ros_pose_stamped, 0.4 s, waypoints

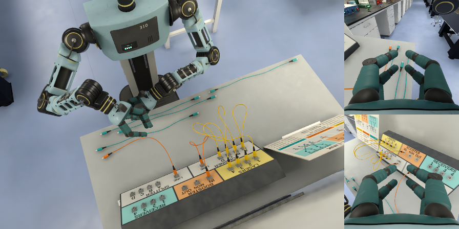R 525 -109 300, 66 56 -50, 65 -76 0, 19, tips 19 -17 131, 19 18 131, -19 18 131, -19 -18 131. L 368 -147 126, 18 -92 -34, -98 -19 1, 14, tips 19 15 131, 19 -15 131, -19 -15 131, -19 15 131. Base. Camera 825 -102 1075, -37 12 -92, 38 93 -3
right_pose: {position: {x: 0.5254, y: -0.1086, z: 0.3001}, orientation: {x: -0.812, y: -0.297, z: -0.471, w: 0.173}}
right_gripper: {position: 0.0191}
right_thumb: {thumb_x: 0.0186, thumb_y: -0.0174, thumb_z: 0.1310}
right_index: {index_x: 0.0186, index_y: 0.0179, index_z: 0.1309}
right_middle: {middle_x: -0.0186, middle_y: 0.0175, middle_z: 0.1307}
right_ring: {ring_x: -0.0186, ring_y: -0.0175, ring_z: 0.1307}
left_pose: {position: {x: 0.3677, y: -0.1473, z: 0.1258}, orientation: {x: 0.633, y: -0.520, z: 0.441, w: 0.366}}
left_gripper: {position: 0.0139}
left_thumb: {thumb_x: 0.0186, thumb_y: 0.0152, thumb_z: 0.1309}
left_index: {index_x: 0.0186, index_y: -0.0149, index_z: 0.1308}
left_middle: {middle_x: -0.0186, middle_y: -0.0149, middle_z: 0.1309}
left_ring: {ring_x: -0.0186, ring_y: 0.0149, ring_z: 0.1309}
base: {forward: 0.0000, left: 0.0000, turn_left: 0.000}

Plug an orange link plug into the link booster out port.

right_pose: {position: {x: 0.5257, y: -0.1084, z: 0.3001}, orientation: {x: -0.812, y: -0.297, z: -0.471, w: 0.173}}
right_thumb: {thumb_x: 0.0186, thumb_y: -0.0170, thumb_z: 0.1309}
right_middle: {middle_x: -0.0186, middle_y: 0.0174, middle_z: 0.1306}
right_ring: {ring_x: -0.0186, ring_y: -0.0173, ring_z: 0.1307}
left_pose: {position: {x: 0.3575, y: -0.1573, z: 0.0821}, orientation: {x: 0.624, y: -0.524, z: 0.446, w: 0.371}}
left_gripper: {position: 0.0138}
left_thumb: {thumb_x: 0.0186, thumb_y: 0.0149, thumb_z: 0.1309}
left_index: {index_x: 0.0186, index_y: -0.0152, index_z: 0.1309}
left_middle: {middle_x: -0.0186, middle_y: -0.0154, middle_z: 0.1311}
left_ring: {ring_x: -0.0186, ring_y: 0.0152, ring_z: 0.1310}
base: {forward: 0.0000, left: 0.0001, turn_left: 0.000}
